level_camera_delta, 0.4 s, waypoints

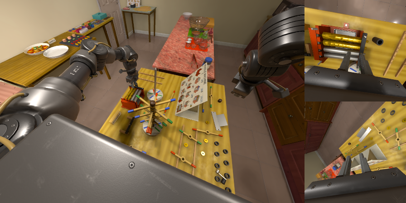R 392 342 304, 42 86 28, -60 49 -63, 26. L -156 618 620, -1 100 1, 40 -1 91, 28. Base. Head 22 54. Camera 760, 0 81 59, 100 0 0

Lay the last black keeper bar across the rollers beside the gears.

R498499499500500500500 L442478393509552499500 B500500500
